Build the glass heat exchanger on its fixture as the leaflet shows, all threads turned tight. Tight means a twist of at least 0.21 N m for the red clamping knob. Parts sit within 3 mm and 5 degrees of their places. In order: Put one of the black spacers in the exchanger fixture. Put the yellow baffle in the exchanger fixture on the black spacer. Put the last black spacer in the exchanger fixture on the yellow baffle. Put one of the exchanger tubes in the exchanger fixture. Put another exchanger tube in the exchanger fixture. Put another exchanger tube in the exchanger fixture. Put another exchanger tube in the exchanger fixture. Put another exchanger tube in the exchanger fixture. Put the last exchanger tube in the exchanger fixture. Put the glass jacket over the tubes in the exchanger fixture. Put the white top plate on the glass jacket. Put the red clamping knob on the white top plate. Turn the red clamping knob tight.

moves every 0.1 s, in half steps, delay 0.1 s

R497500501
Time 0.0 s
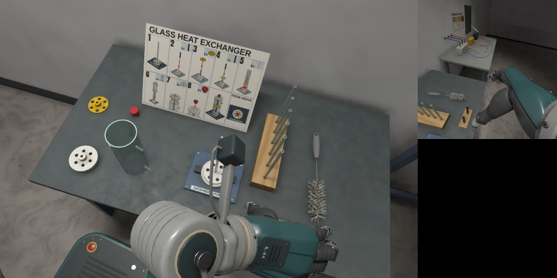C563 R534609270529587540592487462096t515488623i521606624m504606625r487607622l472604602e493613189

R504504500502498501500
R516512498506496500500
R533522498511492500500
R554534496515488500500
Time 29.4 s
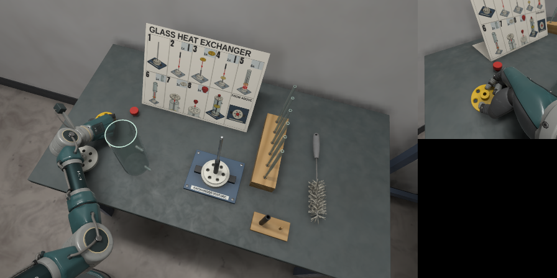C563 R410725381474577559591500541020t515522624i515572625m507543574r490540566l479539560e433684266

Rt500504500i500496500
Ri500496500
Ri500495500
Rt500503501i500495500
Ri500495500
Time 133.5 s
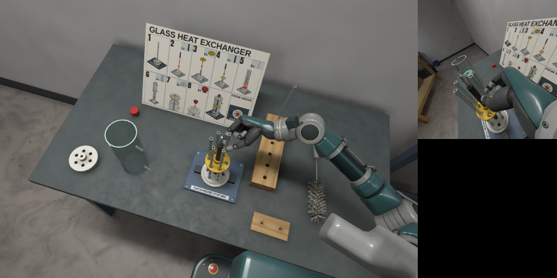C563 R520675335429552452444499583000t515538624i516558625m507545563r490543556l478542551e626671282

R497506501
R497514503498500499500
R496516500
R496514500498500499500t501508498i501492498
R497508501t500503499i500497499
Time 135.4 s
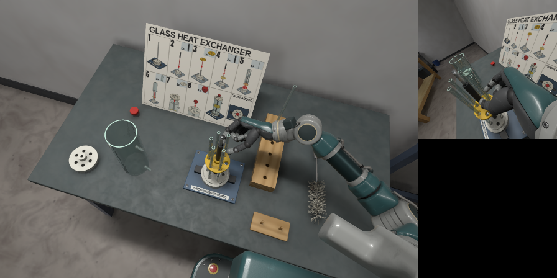C563 R519679335429551452444501583008t515530624i515564625m506542572r490542564l478539559e625672281

R509498506r500499501
R521496513m500501501r500499501
R536492523m500501501
R548492530500502500500t500499500i500501500m500501501
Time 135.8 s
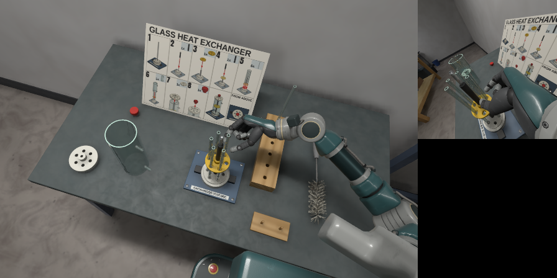C563 R524678339429551452444501583008t515530624i515564625m506543573r490540565l479539559e626671281

R558496528500512500500r500500501
R564500524500522500500e543490470
R568504519500530500500
R570506518500534500500
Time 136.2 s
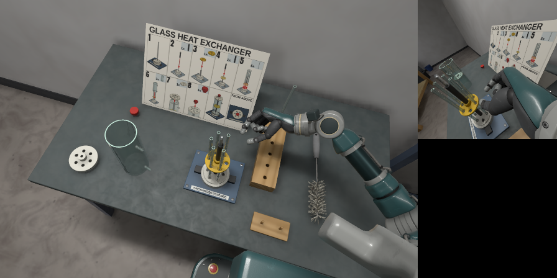C563 R538678345423551463457501590010t515529624i516565626m506543574r490540566l479539559e634669275

R569508517500534500500
R569508517500534500500
R568508519500536500500
R568508519500536500500
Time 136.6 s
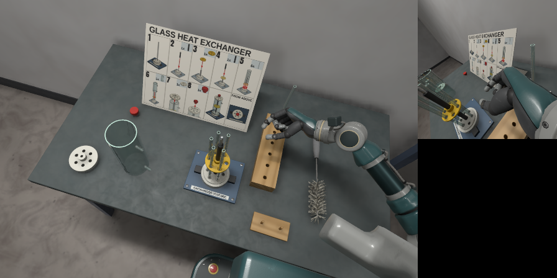C563 R554680350415551485483501598010t515529624i516565626m506543574r490540566l479539559e643668265

R566506523500536500500
R566506529500536500500
R565506537502534501500
R561504546502534501500
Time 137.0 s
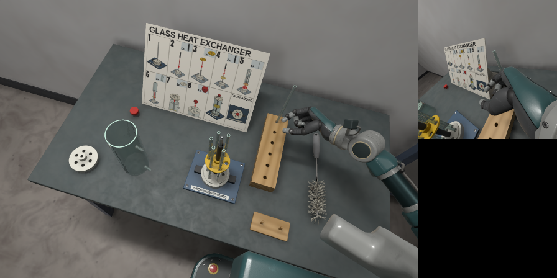C563 R569681358414551508509501600010t515529624i516565626m506543574r490540566l479539559e648667258

R551500551500536500500
R536500554500536500500
R520500551500532500500e479516520
R508496544500526500500
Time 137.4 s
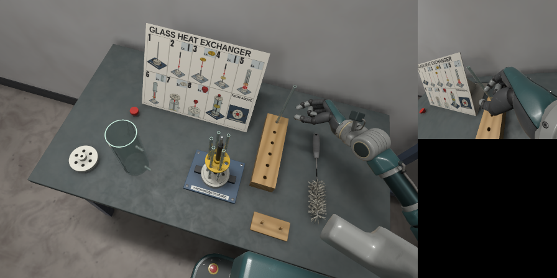C563 R578681371418550529534501594010t515529624i516565626m506543574r490540566l479539559e645669259

R499494534501520498500
R495498522501514498500
R496498509
R497500501500502500500
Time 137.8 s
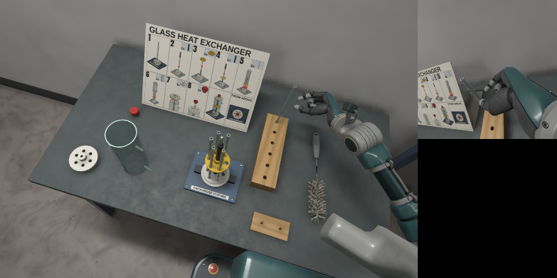C563 R578681376422551537543501590010t515529624i516565626m506543574r490540566l479539559e641672262

hold
hold
R488500502
R480504507
R475506509
